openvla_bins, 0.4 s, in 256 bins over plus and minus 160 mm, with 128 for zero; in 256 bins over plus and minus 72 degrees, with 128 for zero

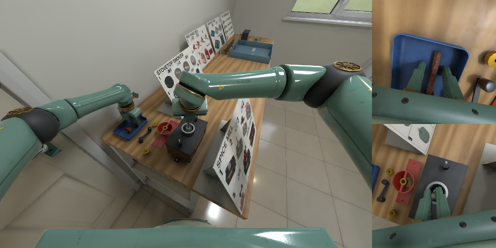R 10 -30 498, -2 26 97, 100 -4 3, 9. L -282 -5 702, 2 62 78, 89 34 -29, 32. Base. Head 0 49. Camera 1408, 0 -65 -76

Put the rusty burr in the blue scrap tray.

128 128 128 127 128 128 73 128 128 128 128 128 128 75 128 128 128 128 128
